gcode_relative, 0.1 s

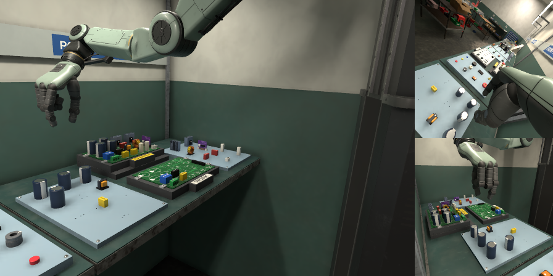R 708 -22 217, -1 0 -100, 7 100 0, 27, tips 19 25 148, 19 88 150, 8 53 89, -13 48 79. Camera 93 596 370, 27 -93 -24, -96 -29 4

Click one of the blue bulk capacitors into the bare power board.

G91 G1 X2.8 Y1.8 Z-0.6 A-0.1 B0.0 C0.2 S26.7
